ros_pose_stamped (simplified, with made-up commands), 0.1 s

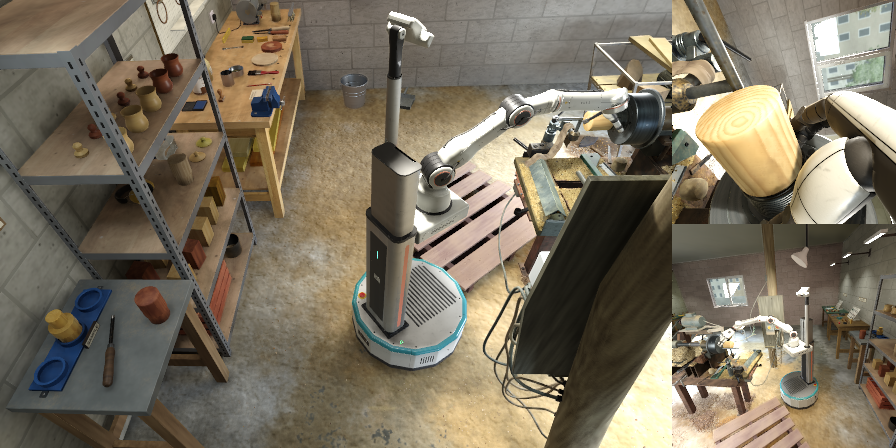R 922 -208 321, 60 -27 -75, 57 80 18, 118, tips 22 -3 176, 34 136 178, 9 136 178, -14 57 94, -30 56 85. Base. Camera -950 -909 1387, 34 60 -72, 84 -54 -5
pose: {position: {x: 0.9225, y: -0.2077, z: 0.3213}, orientation: {x: 0.316, y: 0.880, z: -0.025, w: 0.352}}
gripper: {position: 0.1182}
thumb: {thumb_x: 0.0216, thumb_y: -0.0033, thumb_z: 0.1764}
index: {index_x: 0.0340, index_y: 0.1361, index_z: 0.1782}
middle: {middle_x: 0.0087, middle_y: 0.1362, middle_z: 0.1784}
ring: {ring_x: -0.0138, ring_y: 0.0574, ring_z: 0.0937}
little: {little_x: -0.0299, little_y: 0.0557, little_z: 0.0847}
base: {forward: 0.0000, left: 0.0000, turn_left: 0.000}

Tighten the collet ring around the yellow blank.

pose: {position: {x: 0.9231, y: -0.2072, z: 0.3203}, orientation: {x: 0.316, y: 0.880, z: -0.025, w: 0.353}}
gripper: {position: 0.1185}
thumb: {thumb_x: 0.0216, thumb_y: -0.0037, thumb_z: 0.1765}
index: {index_x: 0.0340, index_y: 0.1363, index_z: 0.1782}
middle: {middle_x: 0.0087, middle_y: 0.1364, middle_z: 0.1784}
ring: {ring_x: -0.0138, ring_y: 0.0575, ring_z: 0.0933}
little: {little_x: -0.0302, little_y: 0.0555, little_z: 0.0839}
base: {forward: 0.0001, left: 0.0000, turn_left: 0.000}
